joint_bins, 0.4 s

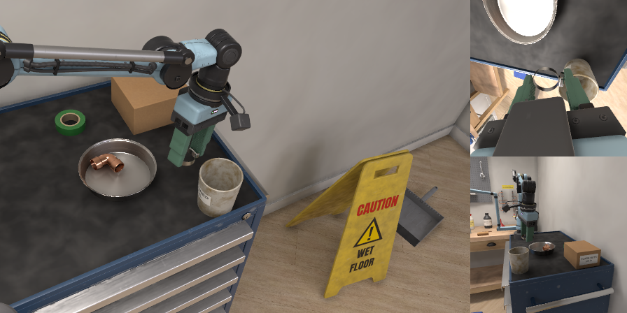R joints 2 35 106 -4 103 -109, 435 -27 1096, -23 -7 -97, 93 29 -24, 50. Camera 75 -550 1784, 46 51 -73, 83 -53 16

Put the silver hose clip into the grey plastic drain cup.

138 192 89 117 145 116 109
